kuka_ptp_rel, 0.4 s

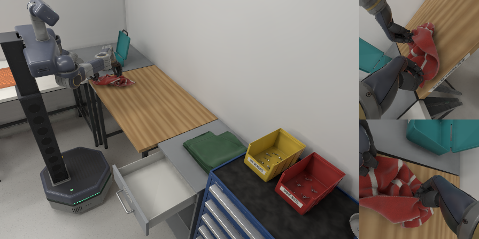R joints -40 82 -98 21 82 -63 3, 497 249 851, 0 -39 -92, 53 78 -33, 0, tips 14 63 114, 22 48 123, 4 50 123, -13 50 122, -27 51 110. L joints 107 81 -130 124 27 -28 37, 341 324 817, 8 6 -99, -98 21 -7, 0, tips 17 -45 121, 23 -59 126, 5 -56 125, -12 -51 122, -28 -53 109. Torso joints 553. Base. Camera -90 -1440 1857, 46 62 -63, 83 -55 8

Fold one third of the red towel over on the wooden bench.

R: PTP_REL {A1 -5.56, A2 -0.31, A3 2.01, A4 -10.57, A5 1.46, A6 0.00, A7 -5.71}
R: SET_ring({ring_x 0.0, ring_y -0.7, ring_z -0.9})
